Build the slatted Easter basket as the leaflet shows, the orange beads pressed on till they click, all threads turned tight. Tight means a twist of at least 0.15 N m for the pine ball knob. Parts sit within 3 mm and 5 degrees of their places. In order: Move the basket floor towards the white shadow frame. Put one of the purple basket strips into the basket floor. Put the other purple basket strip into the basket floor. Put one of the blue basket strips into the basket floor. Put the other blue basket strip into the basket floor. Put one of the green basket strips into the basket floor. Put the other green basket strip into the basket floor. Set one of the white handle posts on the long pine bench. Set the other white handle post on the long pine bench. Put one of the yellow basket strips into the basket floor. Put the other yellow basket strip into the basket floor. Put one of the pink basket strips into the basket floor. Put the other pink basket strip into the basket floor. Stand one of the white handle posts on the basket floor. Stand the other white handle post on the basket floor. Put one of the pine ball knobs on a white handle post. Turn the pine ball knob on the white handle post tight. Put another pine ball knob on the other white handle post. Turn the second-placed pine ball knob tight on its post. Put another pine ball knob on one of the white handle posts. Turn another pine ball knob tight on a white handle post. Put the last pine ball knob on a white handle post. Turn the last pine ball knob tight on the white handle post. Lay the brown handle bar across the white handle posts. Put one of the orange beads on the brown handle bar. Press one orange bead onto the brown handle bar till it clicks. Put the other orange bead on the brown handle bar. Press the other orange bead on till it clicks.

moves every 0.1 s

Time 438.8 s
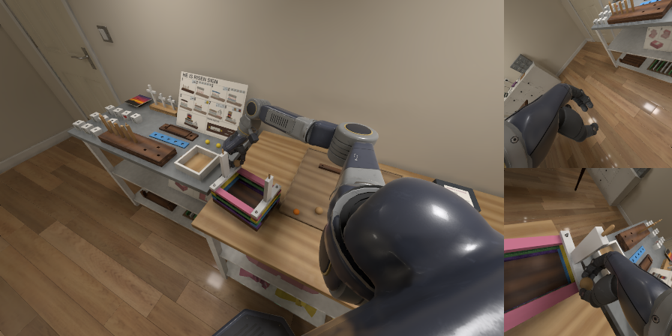C547 R485632383515599500401515497020t514530624i524563625m506566625r490542557l478541552e561573337 L365600243500600500570500428032t515477624i523430625m507430625r490460566l478461559e400605173 E466546

R500499499506517499500t505529488i497485495m499484493r500501499l500501499e514491496
R500499499505516500500t507533486i497484494m500482492
R500499500503510500500t509534485m500481491r500501499
hold
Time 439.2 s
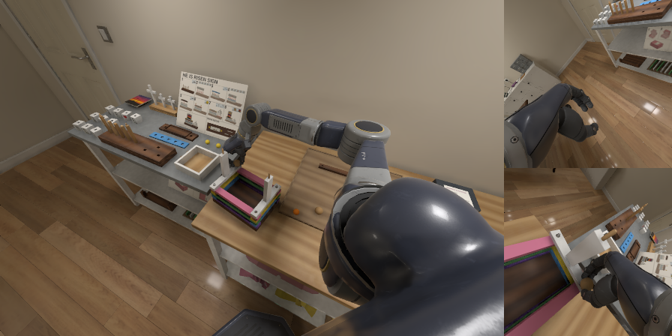C547 R484633383516599503403515516019t510530624i524561625m508567626r490543556l478541551e565570336 L365600243500600500570500428032t515477624i523430625m507430625r490460566l478461559e400605173 E466546

R501499500501501500500t511534485i497486495
hold
Rt512534485m498480491
Rt510527490i498489496m498485494
Rt503509498i499496499m499495498
R500499500499500500500t500499500i500501500m500501500
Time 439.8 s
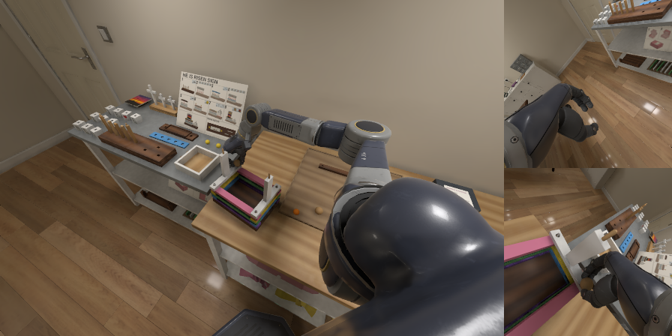C547 R485633383516599503402515516020t511530624i524562625m507567626r490543556l478541551e566570336 L365600243500600500570500428032t515477624i523430625m507430625r490460566l478461559e400605173 E466546

R501499501t500498500i500502500m501502500
Rt500497500i500503500m501503500
Rt500497500i500504500m500504500
R501499500t502494500i499506500r500498504l500500503
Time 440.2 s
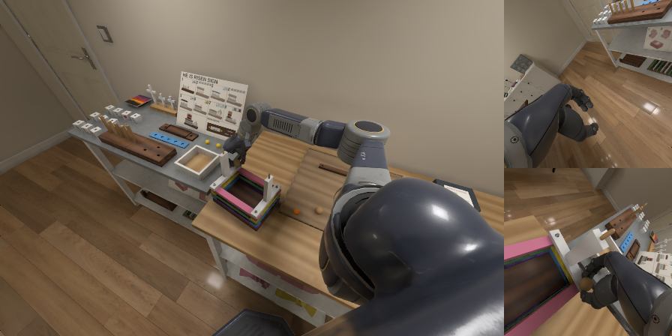C547 R485632383516599502402515516026t511527624i524565625m508570626r490543556l478541551e565570336 L365600243500600500570500428032t515477624i523430625m507430625r490460566l478461559e400605173 E466546

Rt503496500i499506500m499500499r500499504l500499503
R500500499499497500500t503498500i500503500r500498507l501498506
R501500499495484501500t502501500m499498500l500499504
R501500499491473501500t502501500i500499500m499499500r500500504
